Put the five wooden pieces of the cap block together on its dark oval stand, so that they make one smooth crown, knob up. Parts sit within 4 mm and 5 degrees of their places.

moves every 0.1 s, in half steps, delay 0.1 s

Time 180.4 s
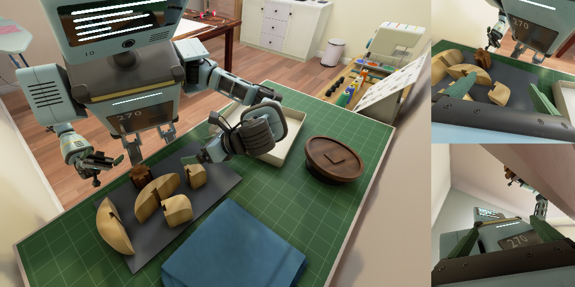C546 R392643380571431485570566528110e310642438 L482612354430560538556514582110e544599403

L483510496499520489500e482454472
L487510497499520489500e479460472
L491510498499518489500e479462475
L494508498499514489500e482464480
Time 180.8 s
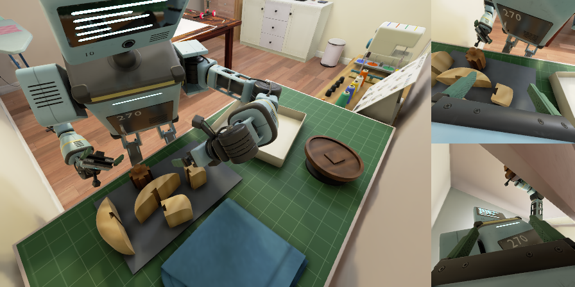C546 R392643380571431485570566528110e310642438 L478614353441566546568510573110e541592398

L497506497499512489500e483462483
L498504499499512492500e484466487
L501504498499510492500
L503506500499508492500e488476490
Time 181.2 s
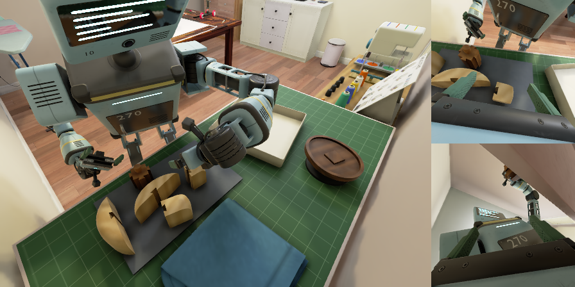C546 R392643380571431485570566528110e310641438 L477615353451570552576505565110e537584394

L501502498499508494500
L501500498501506496500e491480492
L503502500501504496500
L501500498
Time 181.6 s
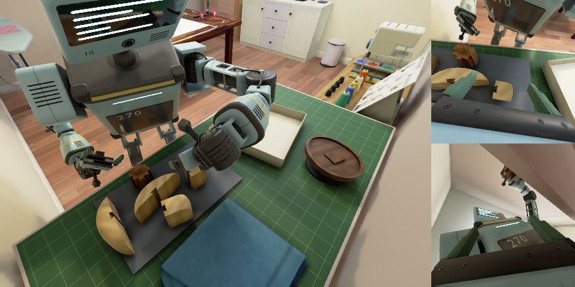C546 R392643380571431485570566528110e310642438 L478616353458572555580501560110e534579392

L501500498
hold
hold
L500502500498500499465
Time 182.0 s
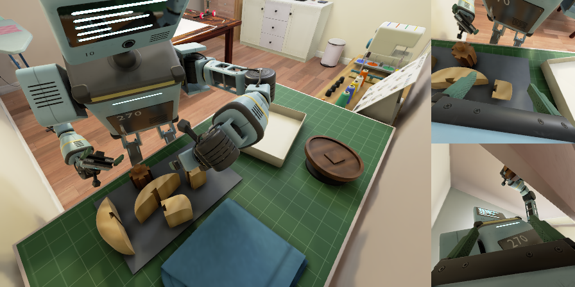C546 R392643380571431485570566528110e310642438 L478616352459573555580500560110e534579392

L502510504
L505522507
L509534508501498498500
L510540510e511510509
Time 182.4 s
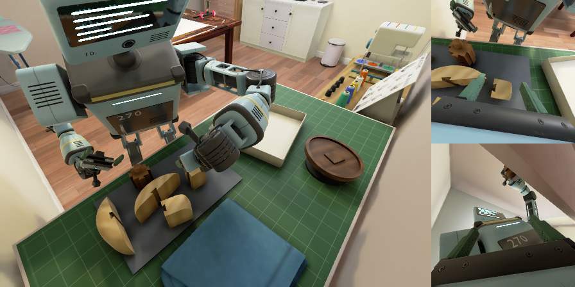C546 R392643380571431485570566528110e310642438 L479620354459573554580500560075e535581393

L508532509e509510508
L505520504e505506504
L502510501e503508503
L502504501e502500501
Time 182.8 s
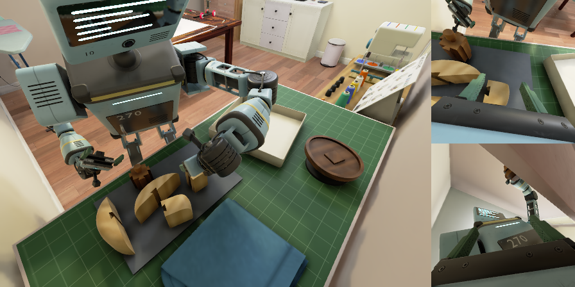C546 R392643380571431485570566528110e310642438 L480625355459573554580499560075e537583394

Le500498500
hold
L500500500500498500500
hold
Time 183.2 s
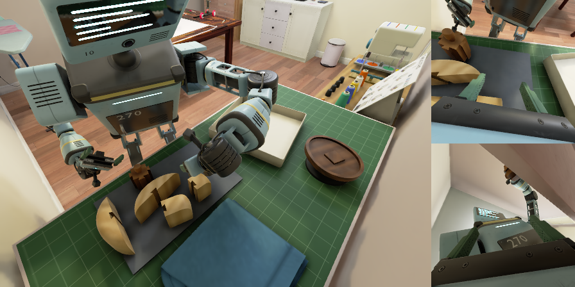C546 R392643380571431485570566528110e310641438 L481626355459573554580499560075e537582394

hold
L505500484
L512502466500496500500
L516508451500494500500
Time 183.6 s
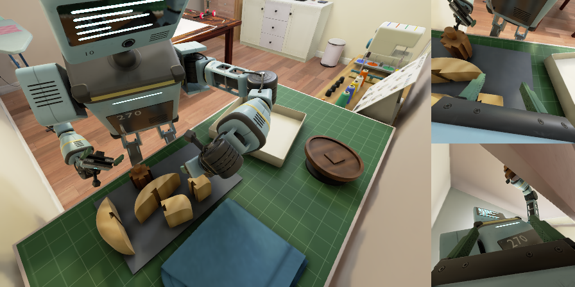C546 R392643380571431485570566528110e310641438 L482626351458573554578499562075e535583393

L519516446499492502500
L514536460
L507554482500498500500
L502556494
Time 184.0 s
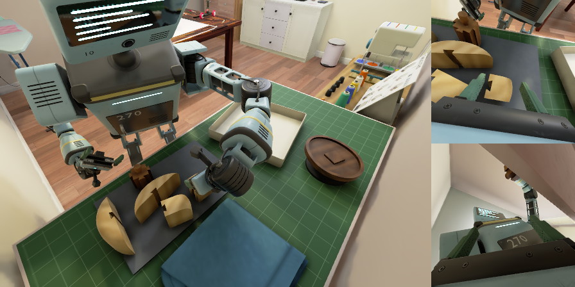C546 R392643380571431485570566528110e310641438 L485633343456573552576500565075e531588388

L501544498
L500530500
L499520502
L500510500
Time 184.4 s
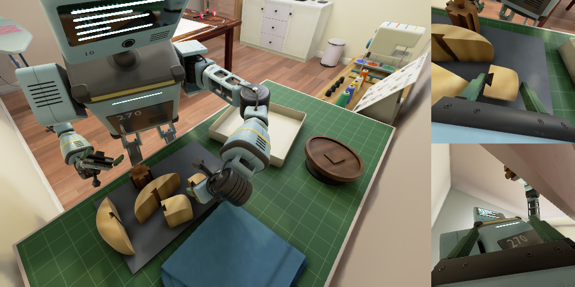C546 R392643380571431485570566528110e310641438 L485640343456573552576500565075e531592388

L500504500
hold
L500500500500500500460
L500500500500500500460
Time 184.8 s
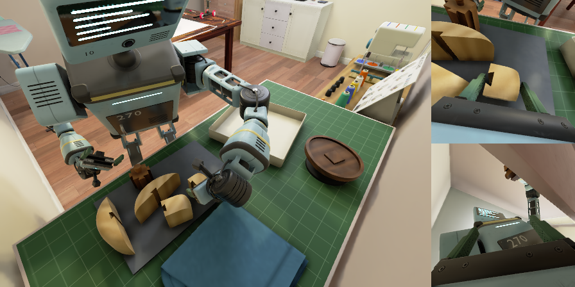C546 R392643380571431485570566528110e310641438 L485641343456573552576500565071e531592388

L500500500500500500460
L500500500500500500460e500492500
L500500500500500500490
L500500500500500500490
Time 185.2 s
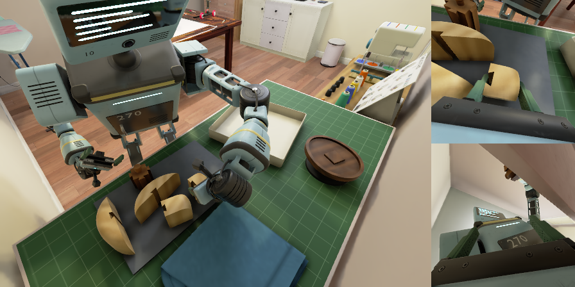C546 R392643380571431485570566528110e310642438 L485641343456573552576500565059e531591388

L500500500500500500490
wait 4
L502482501
L504464501500498500500
L520450501500486500500
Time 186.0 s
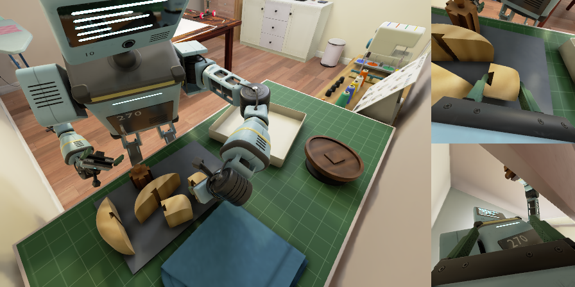C546 R392643380571431485570566528110e310642438 L485638343456573552576500565059e531591388

L534448502500476500500
L540458502500468500500
L538476500500464500500
L534486499500462500500
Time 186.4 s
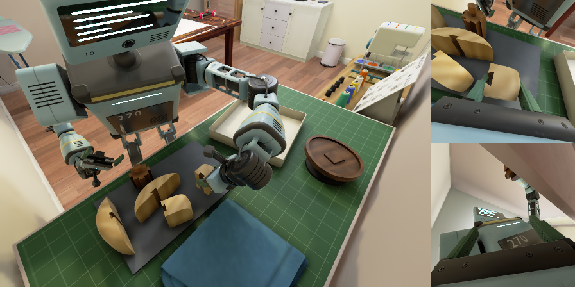C546 R392643380571431485570566528110e310642438 L493629343445573540559500581059e540586397

L530490498500462500500e536490548
L530492498500462500500e533490545
L531492500500464500500e532496547
L531494500500464500500e530500548
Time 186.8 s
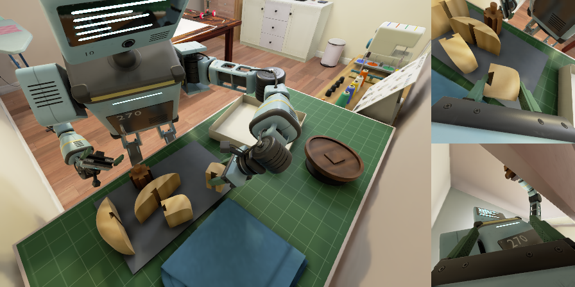C546 R392643380571431485570566528110e310642438 L500627343436573523533500594059e547585407

L531494497500462500500e528496548
L533496498500462500500e526496550
L533496498500464500500e524498550
L533496498500464500500e520498545
